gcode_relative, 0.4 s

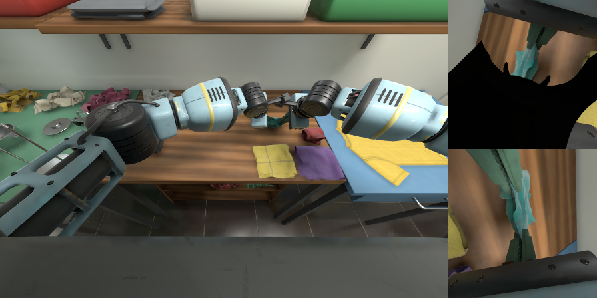R 645 -247 851, 53 5 -85, 85 0 53, 3. L 647 -159 858, 50 -41 -77, -84 0 -54, 3. Base. Head 0 54. Camera 197 0 1271, 58 0 -81, 0 -100 0

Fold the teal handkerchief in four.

T1 G91 G1 X-5.7 Y-2.2 Z36.6 A-0.6 B-0.1 C-0.1 S0.0
T2 G91 G1 X-4.4 Y-1.2 Z31.3 A0.0 B0.6 C0.0 S0.0
